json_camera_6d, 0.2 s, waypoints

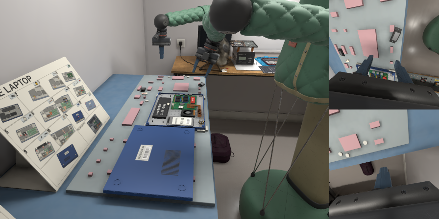R -18 -338 1473, 1 90 44, -99 -5 13, 0. L 187 -193 1216, -32 87 38, 88 43 -23, 60. Base. Camera 467, -1 -90 -44
{"right": {"position": [-0.018, -0.338, 1.473], "rotation": [-0.133, 0.440, -0.888, -0.991, -0.047, 0.126], "gripper": 0.000}, "left": {"position": [0.187, -0.193, 1.216], "rotation": [0.358, -0.263, 0.896, 0.876, 0.426, -0.225], "gripper": 0.060}, "base": [0.000, 0.000, 0.000]}

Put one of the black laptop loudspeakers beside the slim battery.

{"right": {"position": [-0.016, -0.339, 1.475], "rotation": [-0.135, 0.434, -0.891, -0.991, -0.049, 0.126], "gripper": 0.000}, "left": {"position": [0.213, -0.180, 1.256], "rotation": [0.377, -0.239, 0.895, 0.855, 0.460, -0.237], "gripper": 0.060}, "base": [0.000, 0.000, 0.000]}
